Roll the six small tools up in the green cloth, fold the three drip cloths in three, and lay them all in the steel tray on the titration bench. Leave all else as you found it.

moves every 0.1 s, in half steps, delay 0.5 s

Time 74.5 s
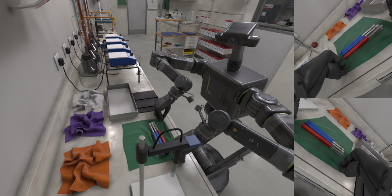C535 R522634389496600499406496467000t514538625i521547624m504549625r488547622l472549610e520580473 L537634336496600499598504520000t514463625i522451625m503452625r487453622l472451610e621594288

R500486503 L500486503
R500488503 L500490503
hold
hold
L502496501
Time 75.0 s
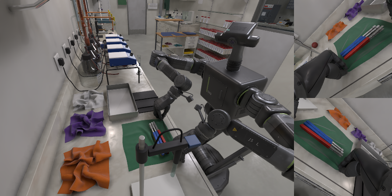C535 R522633389496600499406496467000t514538625i521547624m504549625r488547622l472549610e520580473 L536633335496600499598504520000t514462625i522451625m503452625r487453622l472451610e621594288

hold
R500496503 L500496503
R499492502501500498500 L499492502501500498500
R494488501502500494500 L494488501502500494500
R490484500501500491500 L491484499501502491500
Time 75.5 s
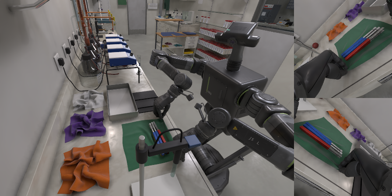C535 R521631389496600499406496467000t514538625i521547624m504549625r488547622l472549610e520579473 L536631335496600499598504520000t514462625i522451625m503452625r487453622l472451610e620594288

R486482500503500490500 L487480498503500490500
R487480498503500490500 L487480498501500488500
R487482498503500490500 L487484498501500488500
R486486500504500491500 L485486497501500491500
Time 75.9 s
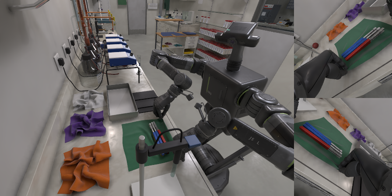C535 R521630389497600499406497467000t514538625i521547624m504549625r488547622l472549610e520578473 L536630335497600500598503520000t514462625i522451625m503452625r487453622l472451610e620594288

R484488498504500491500 L482486497501500491500
R482490497503500490500 L481488496501500488500
R480492498503500490500 L481490496503500490500
R480494498503500490500 L481494496501500491500
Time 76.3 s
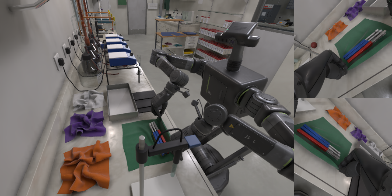C535 R518627389504600501406504467000t514538625i521547624m504549625r488547622l472549610e520577474 L533627334505600501598495520000t515462625i522451625m503452625r487453622l472451610e615592289

R480494498504500491500 L481494496501500491500
R482498497504500491500 L481498496503500490500e473488510
R482502497501500491500 L481502496503500490500
R481504496501500491500 L481504496500500490500
